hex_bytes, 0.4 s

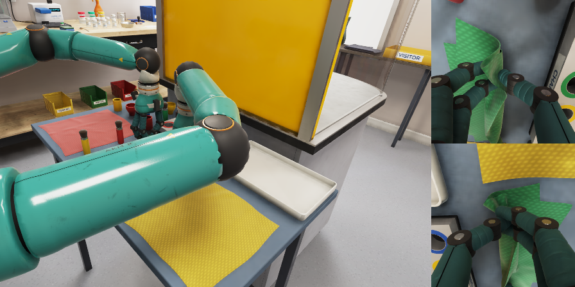R -47 426 628, 0 100 -1, -69 -1 -72, 0, tips 0 2 141, 12 -1 143, -12 1 144. L -174 429 757, 0 100 -1, 69 1 73, 1, tips 0 2 145, 12 -23 145, -12 -9 148. Base. Camera 470, 3 50 86, 100 -7 0

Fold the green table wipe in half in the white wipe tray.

8057488C1800800800FF380080080080080080080080080080A8B78A5800800800FFF800800800800800800800800800800800800
